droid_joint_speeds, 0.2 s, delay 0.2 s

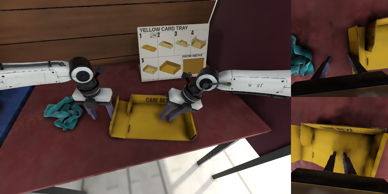R joints 89 43 -107 107 -85 53 -118, 437 -90 21, 3 39 -92, -4 -92 -39, 27. L joints 91 43 -103 106 86 -78 61, 440 193 28, 0 1 -100, -4 -100 -1, 71. Torso joints 330. Base. Head 0 49. Camera 146 1 497, 66 0 -75, 0 -100 0

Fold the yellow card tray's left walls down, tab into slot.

[0.00, 0.00, 0.00, -0.01, 0.01, 0.00, -0.01, 0.78, 0.06, -0.13, 0.08, -0.02, 0.09, -0.10, 0.10, 0.44, 0.000, 0.000, 0.000, 0.00, 0.00, 0.00]
